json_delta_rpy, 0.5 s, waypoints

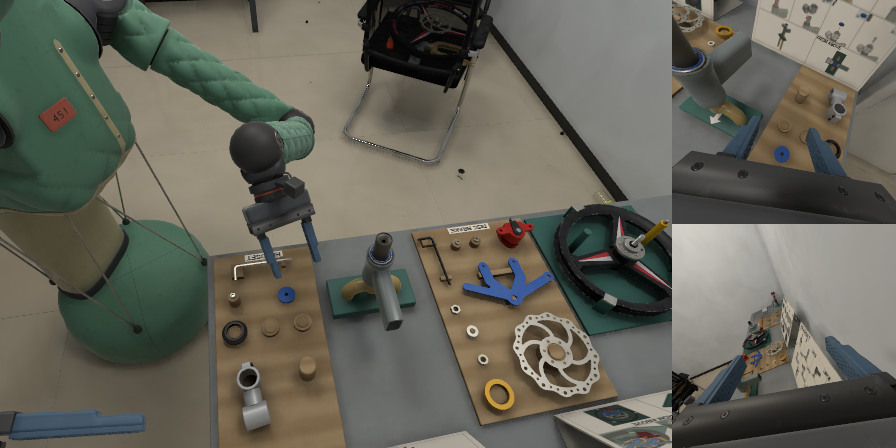R 699 -599 448, 91 33 -23, 30 -94 -16, 110. L 692 -209 133, 47 -55 -69, -76 -65 0, 64. Base. Camera 816 -568 772, -10 58 -81, 97 23 5

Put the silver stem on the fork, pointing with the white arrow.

{"right": {"position": {"x": -0.4, "y": -0.2, "z": 0.1}, "rotation": {"roll": 0.1, "pitch": 0.0, "yaw": 0.0}}, "left": {"position": {"x": -94.2, "y": -94.9, "z": -77.9}, "rotation": {"roll": 0.1, "pitch": 0.1, "yaw": 1.0}}}
